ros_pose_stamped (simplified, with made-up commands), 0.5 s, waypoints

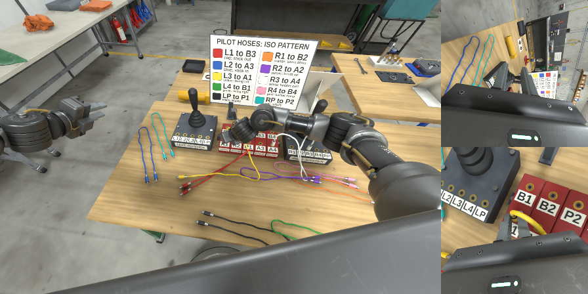R 631 -134 81, 59 18 -79, 29 -96 0, 13. L 634 301 305, 83 -35 -44, 20 -56 81, 27. Base. Head -10 53. Camera 122 -13 692, 59 -11 -80, -18 -98 0
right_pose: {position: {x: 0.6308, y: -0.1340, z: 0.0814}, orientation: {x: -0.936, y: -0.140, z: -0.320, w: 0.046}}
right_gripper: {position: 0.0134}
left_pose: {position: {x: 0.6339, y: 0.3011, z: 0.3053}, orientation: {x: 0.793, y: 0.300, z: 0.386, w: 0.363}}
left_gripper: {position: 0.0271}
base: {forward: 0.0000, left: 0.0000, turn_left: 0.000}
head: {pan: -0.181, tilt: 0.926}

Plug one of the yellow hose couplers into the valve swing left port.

right_pose: {position: {x: 0.6300, y: -0.1342, z: 0.0590}, orientation: {x: -0.940, y: -0.145, z: -0.308, w: 0.041}}
right_gripper: {position: 0.0003}
left_pose: {position: {x: 0.6349, y: 0.3011, z: 0.3045}, orientation: {x: 0.794, y: 0.300, z: 0.385, w: 0.363}}
